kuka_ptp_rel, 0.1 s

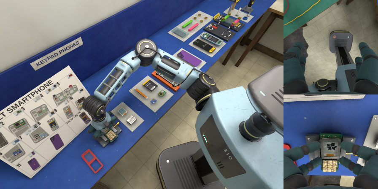R joints 114 49 -122 93 -75 77 5, 511 -263 837, 0 0 -100, -84 -54 0, 34, tips 19 -25 110, 19 25 110, -19 25 110, -19 -25 110. L joints 158 44 -118 101 -41 105 -39, 363 194 1124, 0 0 -100, 0 -100 0, 112, tips 19 66 131, 19 -66 131, -19 -66 131, -19 66 131. Torso joints 566. Base. Camera 434 82 1600, -17 -53 -83, -96 28 2

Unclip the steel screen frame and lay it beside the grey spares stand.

R: PTP_REL {A1 -0.22, A2 0.01, A3 -0.07, A4 0.03, A5 -0.15, A6 -0.24, A7 0.03}
R: GRIP(34.5)
